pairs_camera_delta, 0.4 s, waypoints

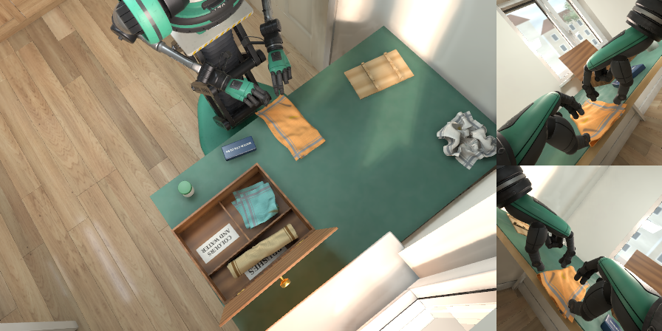R 46 -233 1516, 62 51 60, 64 11 -76, 36, tips 15 21 124, 24 72 125, 6 72 125, -10 40 66, -21 39 59. L 112 -281 1525, 21 81 55, -5 -56 83, 36, tips 15 -22 124, 24 -72 125, 6 -72 125, -10 -40 66, -22 -39 60. Base. Camera 2203, -12 -33 -93

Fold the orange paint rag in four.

R: position x=+10 y=+15 z=+48 grip=-1 thumb thumb_x=+0 thumb_y=+0 thumb_z=+0 index index_x=+0 index_y=+0 index_z=+0 middle middle_x=+0 middle_y=+0 middle_z=+0 ring ring_x=+0 ring_y=+0 ring_z=+0 little little_x=+1 little_y=+0 little_z=+0 | L: position x=+3 y=+21 z=+47 grip=-1 thumb thumb_x=+0 thumb_y=+0 thumb_z=+0 index index_x=+0 index_y=+0 index_z=+0 middle middle_x=+0 middle_y=+0 middle_z=+0 ring ring_x=+0 ring_y=+0 ring_z=-1 little little_x=+1 little_y=+0 little_z=+0 | base forward=+0 left=+0 turn_left=+0.0
